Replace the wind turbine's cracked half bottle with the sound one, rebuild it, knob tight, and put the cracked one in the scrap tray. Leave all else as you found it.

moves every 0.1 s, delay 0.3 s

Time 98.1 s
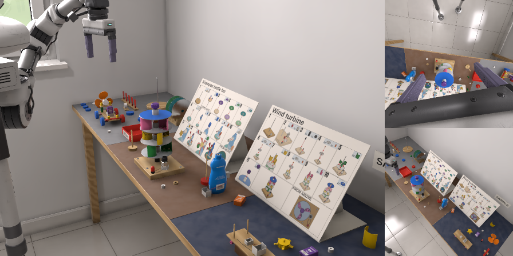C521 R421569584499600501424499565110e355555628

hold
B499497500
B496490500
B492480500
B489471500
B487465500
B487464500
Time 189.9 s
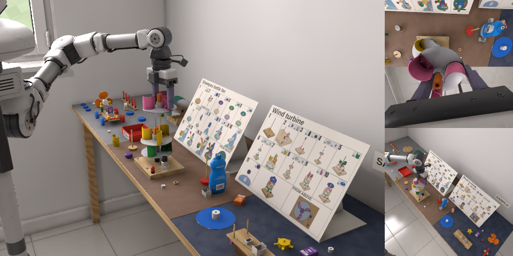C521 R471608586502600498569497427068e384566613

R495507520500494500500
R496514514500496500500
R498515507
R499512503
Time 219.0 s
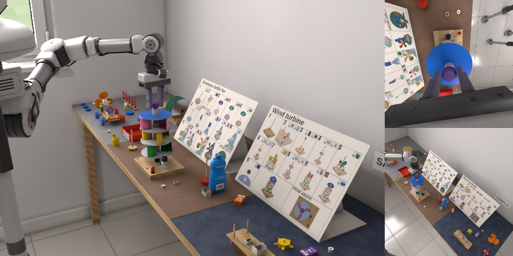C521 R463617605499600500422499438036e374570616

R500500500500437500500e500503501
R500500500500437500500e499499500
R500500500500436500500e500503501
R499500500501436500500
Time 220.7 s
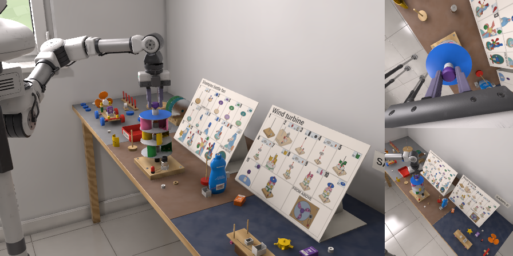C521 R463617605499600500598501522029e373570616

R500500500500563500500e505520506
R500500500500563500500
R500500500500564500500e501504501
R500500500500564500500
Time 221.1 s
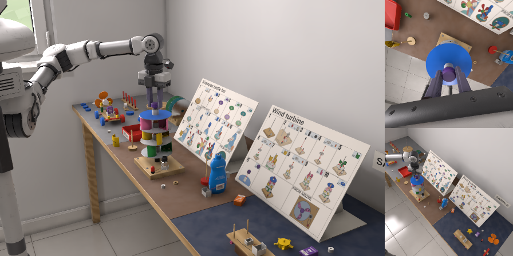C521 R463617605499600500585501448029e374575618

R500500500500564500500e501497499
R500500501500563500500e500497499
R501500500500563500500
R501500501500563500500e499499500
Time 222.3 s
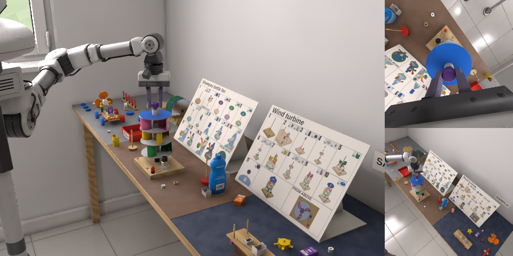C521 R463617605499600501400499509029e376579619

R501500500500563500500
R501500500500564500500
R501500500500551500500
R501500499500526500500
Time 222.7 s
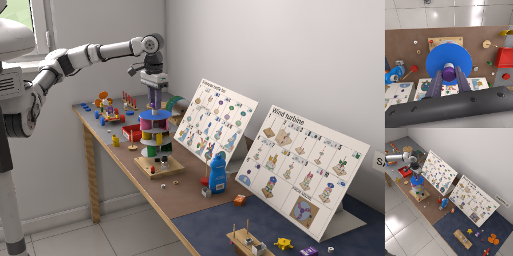C521 R463617605499600500436499577029e376579620

hold
R501500499500501500500
hold
hold
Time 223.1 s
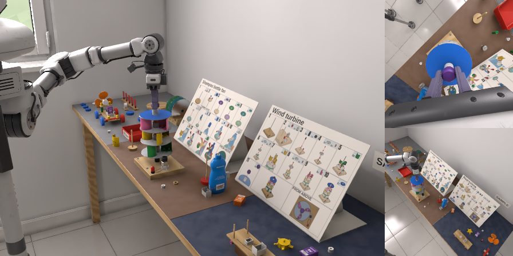C521 R462617605499600500499500600029e377583620

R501500500500499500510
R501500500500499500507
hold
hold
R500500500500487500500
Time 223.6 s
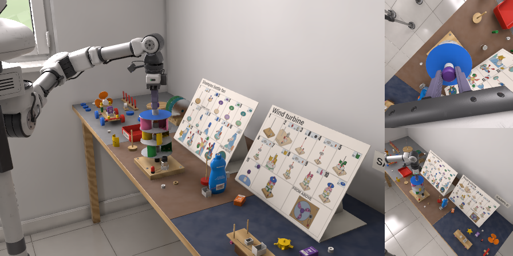C521 R462617605499600500500500600029e377583620

R500500500500463500500e496488497
R500500500500444500500
R500500500501437500500
R500500500500437500500
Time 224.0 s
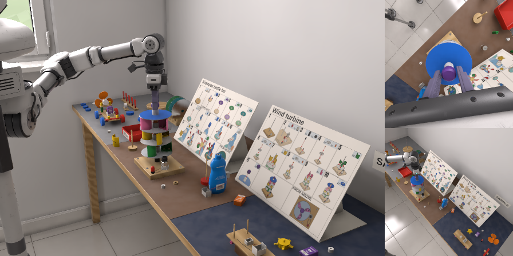C521 R463617605499600500493500600036e377582620

R500500500500437500500
R500500501500436500500
R500500501500436500500
R499500501500436500500e497494498
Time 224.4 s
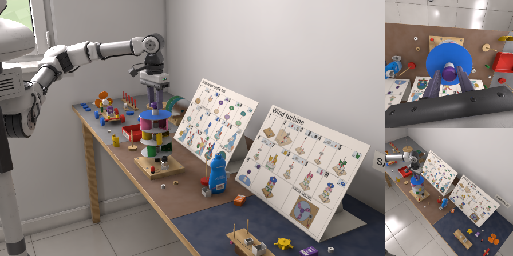C521 R463617605499600501422499563036e375575618

R499499500500437500500
R500500500501437500500e500502501
R500500500501437500500
R500500500500437499500e500505502
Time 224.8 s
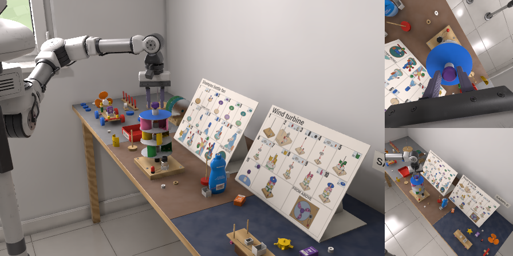C521 R463617605499600500403499477036e374570616

R500500500500436500500
R500500500500436500500e500503501
R500500500501436500500e500499500
R500500500500437500500e500505502
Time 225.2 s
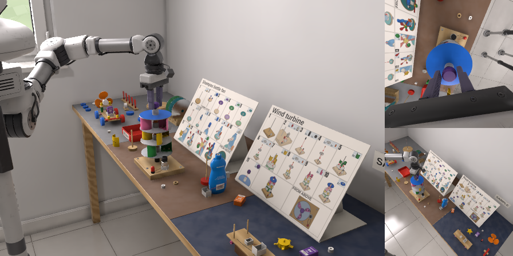C521 R463617605499600501456500410036e373569616

R499500500500437500500e499499500
R500500499500437500500e500503501
R500500499501436500500e499499500
R500501499500436500500e500500500
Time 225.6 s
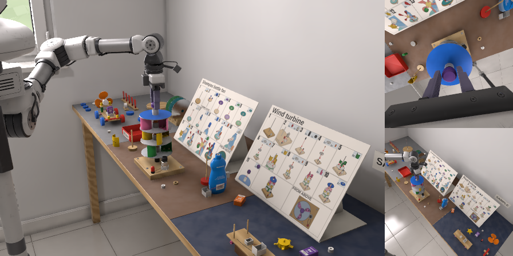C521 R463617605499600501533501406036e374570616

R500500500500437500500e499498499
R500500500500450500488
R500500500500474500500
R500500500500492500500
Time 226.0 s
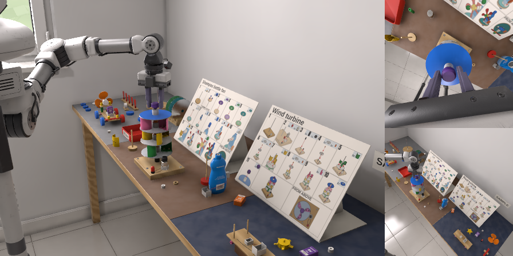C521 R463617605499600500597501478036e373570616

hold
hold
hold
R500500500500514500500
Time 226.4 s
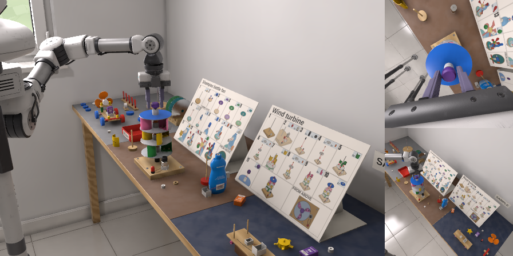C521 R463617605499600500597501523036e373569616

R500500500500538500494
R500500500500556500500e503518507
R500499500500562500500
R500499500500563500500
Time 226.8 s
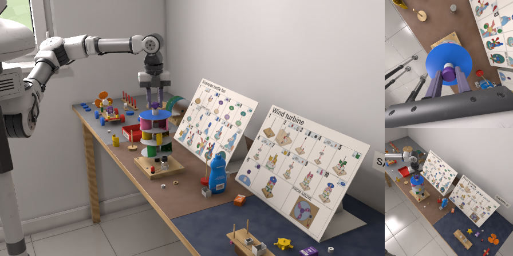C521 R463617605499600500599501517029e373569616

R500499500500563500500
R500499500500563500500e502510503
R501499501500564500500e501504501
R501499501500564500500
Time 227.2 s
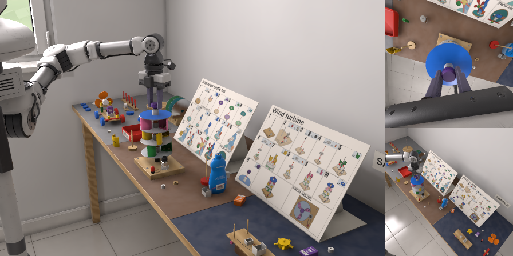C521 R463617605499600501579501439029e375576619

R501500501500564500500e500497499
R501499500500563500500
R501499500500563500500e500499500
R501499500499563500500e501497499
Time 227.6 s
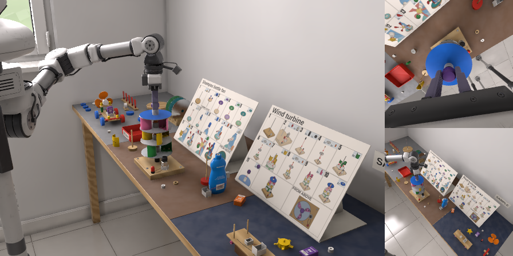C521 R463617605499600501501501400029e376580619

R501499500500564500500
R501499500500564500500e500498499
R501499500500564500500e501497499
R501499500500563500500
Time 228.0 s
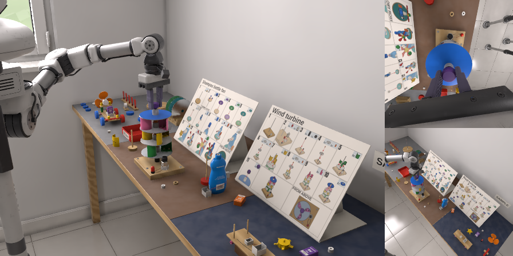C521 R463617605499600501423500436029e375579619

R501499500500563501500e502500500
R501499500500563501500e501500500
R501499500500564500500e501497499
R501499500500564500500e500497499
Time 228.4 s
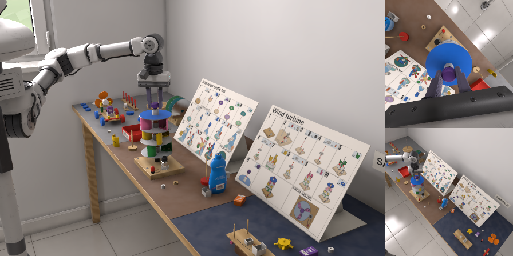C521 R463617605499600501402499521029e375580620

R501499499500564500500
R501499499500550500500
R501499499500526500500
hold
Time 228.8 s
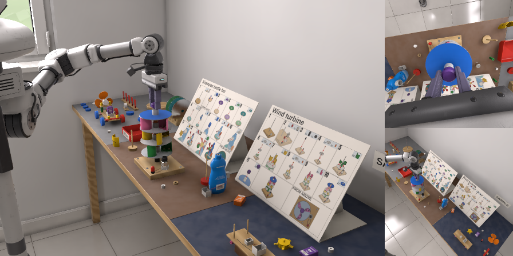C521 R463617605499600500455499589029e375579619

R501499500500501500500
hold
hold
R501499499500499500510
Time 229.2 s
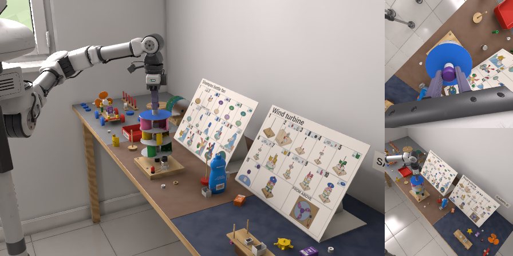C521 R463617605499600500499500600029e376582620

R501499499500499500507
hold
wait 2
R500500500
R500501501500487500500
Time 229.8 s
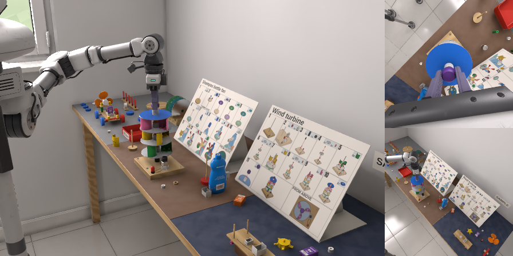C521 R463617605499600500499500600029e376582620

R500501501500463500500
R500500500500444500500e496484496
R500499500500437500500
R500500500500437500500
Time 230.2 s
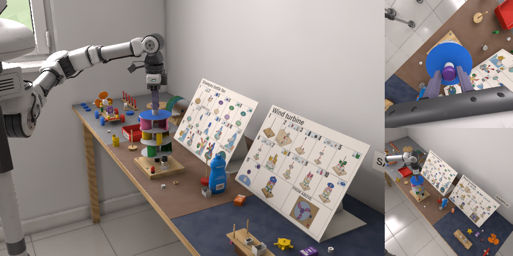C521 R463617605499600500493500600036e376581620

R500500501500437500500
R500500501500436500500
R499500500500436500500e498491497
R499500500500436500500
